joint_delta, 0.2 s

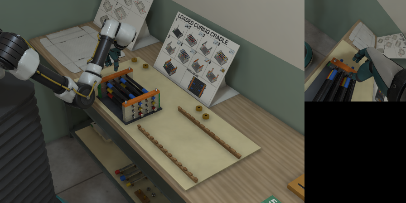R joints 33 18 100 54 -108 -45, 512 -229 154, 0 0 -100, 40 91 0, 41, tips 15 19 124, 24 74 126, 7 74 126, -10 41 66, -22 39 59. Torso joints 348. Base. Camera -793 -1185 1138, 70 40 -59, 50 -87 0

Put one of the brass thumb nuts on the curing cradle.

R500501497501501499500t500500500i500500500m500500500r500500500l500500500 B502498494
